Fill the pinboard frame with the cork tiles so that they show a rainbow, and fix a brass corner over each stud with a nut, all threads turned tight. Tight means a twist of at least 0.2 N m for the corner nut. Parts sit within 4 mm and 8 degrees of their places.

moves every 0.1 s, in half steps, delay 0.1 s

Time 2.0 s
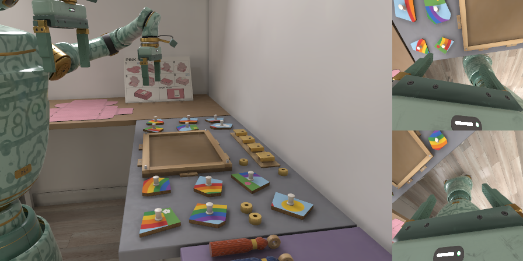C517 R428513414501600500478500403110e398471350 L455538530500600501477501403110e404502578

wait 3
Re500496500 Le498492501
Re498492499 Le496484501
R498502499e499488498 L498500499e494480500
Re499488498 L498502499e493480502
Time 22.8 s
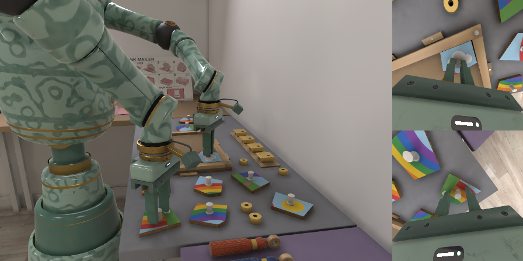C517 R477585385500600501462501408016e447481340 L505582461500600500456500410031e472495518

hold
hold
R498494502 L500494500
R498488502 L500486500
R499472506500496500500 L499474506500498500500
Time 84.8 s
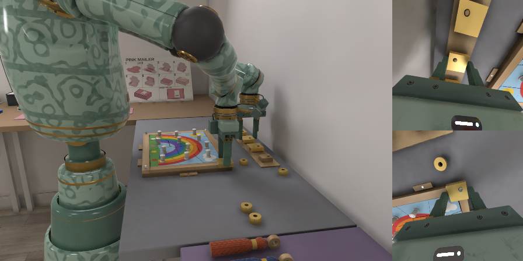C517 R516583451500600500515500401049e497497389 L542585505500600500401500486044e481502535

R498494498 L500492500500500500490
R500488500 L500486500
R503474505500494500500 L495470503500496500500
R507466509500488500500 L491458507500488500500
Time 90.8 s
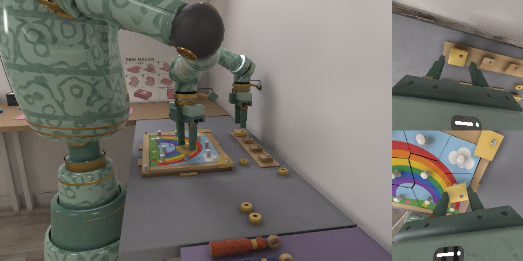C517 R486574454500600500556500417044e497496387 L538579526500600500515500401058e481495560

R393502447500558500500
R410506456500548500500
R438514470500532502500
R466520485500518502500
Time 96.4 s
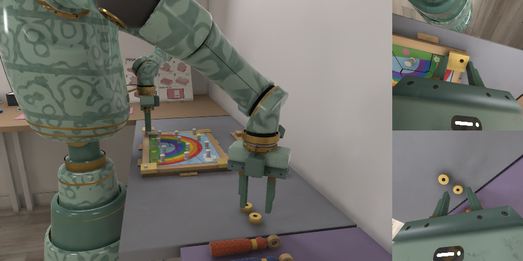C517 R526581385500600500592500460040e475484355 L451579518500600500484500599044e464500585

hold
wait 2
R500500500 L500500500502500498500
R500504500 L498502502503502496500
R498510498 L498504502503502496500
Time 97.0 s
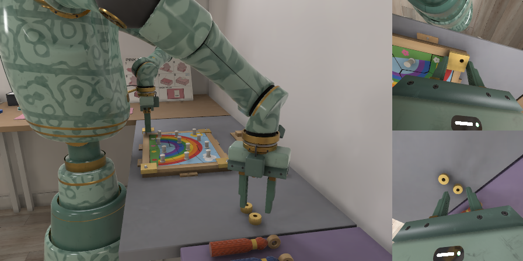C517 R526581385500600500592500460040e475484355 L451580518500600500484500599044e464500584

R498514498 L498506502503502496500
R498516498 L498508500
R500518500 L498510500
R500518500 L500510500
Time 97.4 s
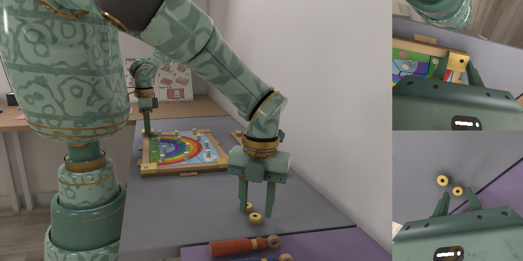C517 R526584385500600500592500460040e476486356 L450581518503600502486499599044e464502583

R500516500 L500510500
R498512500 L500508500
L498506500
R500502500 L500504500
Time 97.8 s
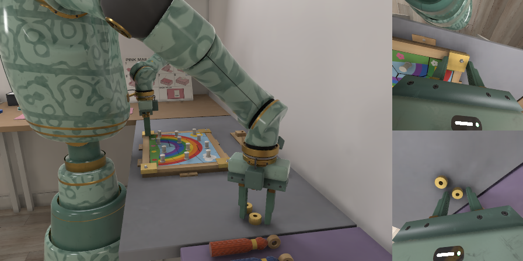C517 R526588385500600500592500460040e477487357 L450583518503600502486499599044e464503583

R500500500500500500460 L500504500500500500510
L500502500500500500506
hold
hold
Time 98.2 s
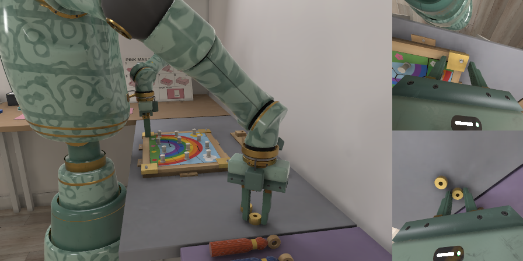C517 R526588385500600500592500460025e477488357 L450584518503600502486499599050e464503583

hold
R500494500 L500496500
R500486502 L500488502
R497470508500498498500 L499470504500496500500
R489456517500496500500 L502456510500490500500
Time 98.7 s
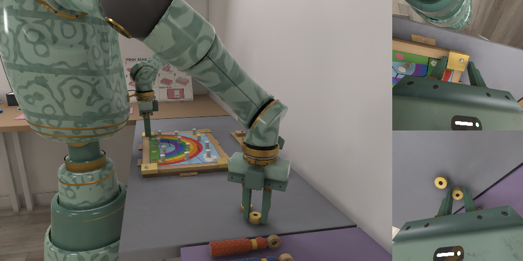C517 R526586385500600500592500460025e476486356 L450582518503600502485499599050e464502584

R476448537500490500500 L510450526500472500500
R464450563500484500500 L519454545500454500500
R450464589500478500500 L524468564500438502500
R439480608500472502500 L529484575500426502500
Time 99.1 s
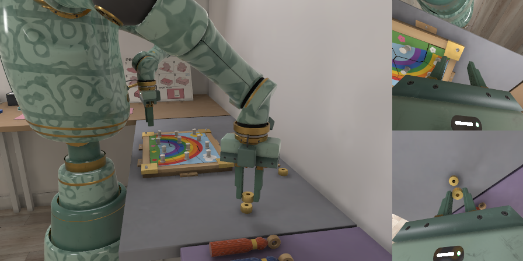C517 R522577392501600500594499466025e474483354 L453574523502600502467499594050e461495590

R434492615500470502500e536504530 L532494580500418500500
R431498617502470500500 L534498580500416500500
R431500617502470500500 L534500582500418500500
R432500615502470502500 L534500582498418500500
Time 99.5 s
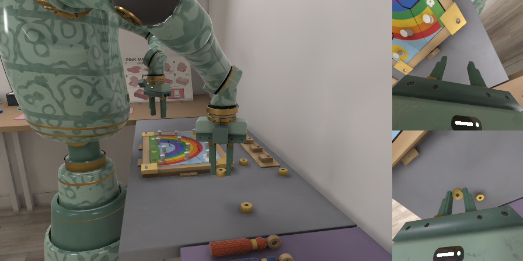C517 R507575419501600500599499488025e483485362 L460572541500600502417499556050e442487606

R434500615500470500500 L534500582498418500500
R433500617500470500500 L534500580500418500500
R431500617500470500500 L534498580500418500500
R434498615502470500500e553520615 L536498580500418500500
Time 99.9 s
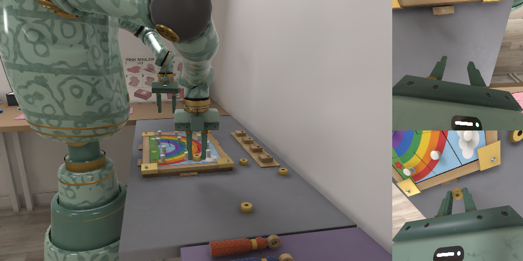C517 R493575443500600499599500510025e495491380 L467572558499600501400499500050e430482611

R434498615502470500500e544522622 L532500580500420500500
R433498617500470500500 L531500576500424498500
R433498617500470500500 L525498561500440498500
R434498615502470500500 L518498541500456500500
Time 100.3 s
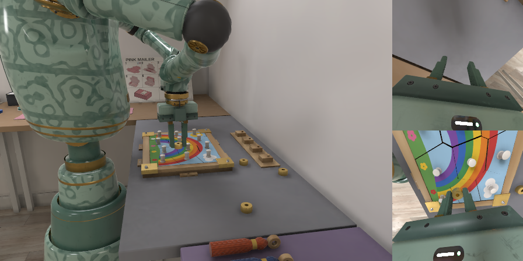C517 R479575467501600499595500531025e502495407 L474572574500600500416500446050e423480613

R434500615502470500500 L510498524500476500500
R431498617502472500500 L505500509500490500500
R431498617500472500500 L500500502
R431498617502470500500
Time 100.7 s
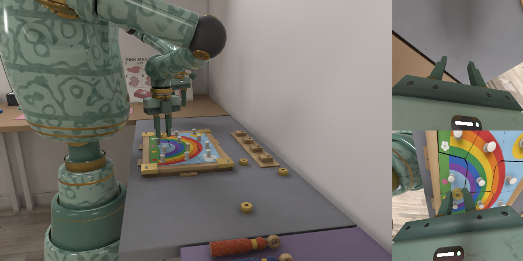C517 R465575491500600500586500550025e499499436 L476572579500600500426500433050e423480613

R436498614502470500500
R439500604502472500500
R451506583502478500500e445528570
R465512559502484500500e450544537
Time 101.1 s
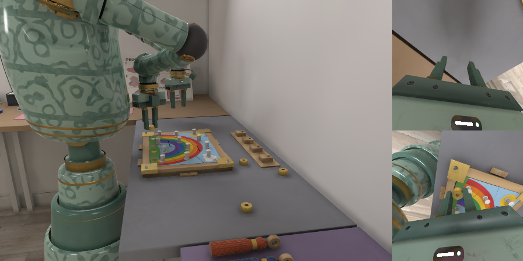C517 R452575514500600499574500567025e488503457 L476572579500600500425500434050e423480613

R483514532502492500500e466544511
R494516511e480534497
Re489526492
hold
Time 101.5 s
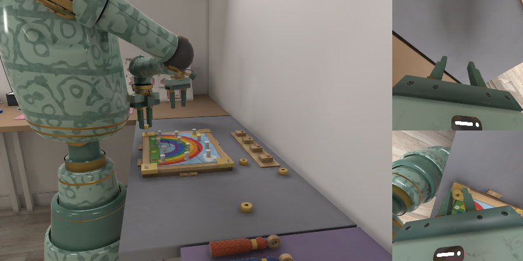C517 R448578520500600500571500571025e482510458 L475572579500600500425500434050e423480613

hold
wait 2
R500502498
hold
R499506496
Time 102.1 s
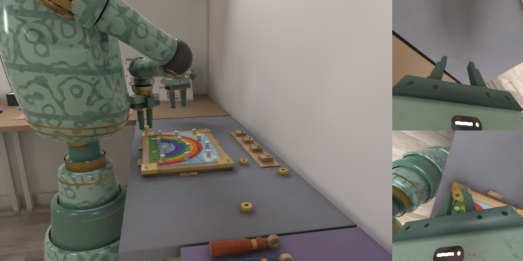C517 R448578520500600500571500571025e482511457 L475572579500600500425500434050e423480613

R499508496
R498510498
R498510498
R498508500
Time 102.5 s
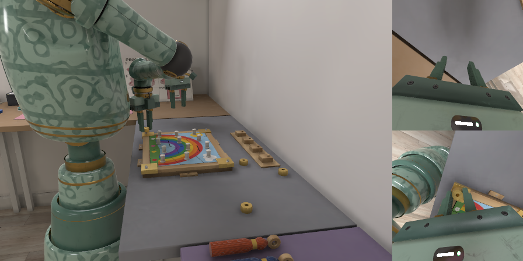C517 R448580520500600500571500571025e482512457 L475572579500600500425500434050e423480613

R498504500500502500500
R498504500500520500500
R498504500500542500500e496510497
R498504500500570500500
